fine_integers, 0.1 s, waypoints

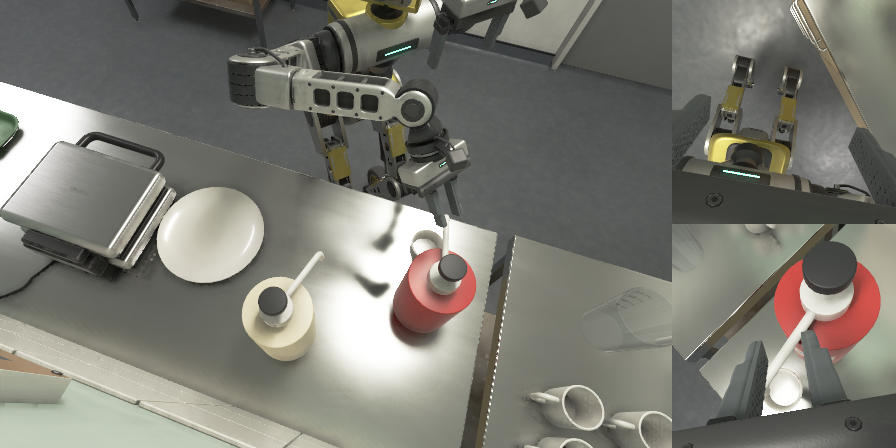R 570 -172 1153, 64 12 -76, 18 -98 0, 28. L 340 -34 1277, 0 0 -100, 0 -100 0, 110. Camera 761 -501 1758, -39 21 -90, 44 90 2
56963,-17166,115348,-28758,-2530,-10622,2806,33987,-3370,127725,31396,21,22,11000

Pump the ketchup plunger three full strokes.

61742,-19460,116852,-28725,-2535,-10829,0,34003,-3385,127721,31398,17,9,11000
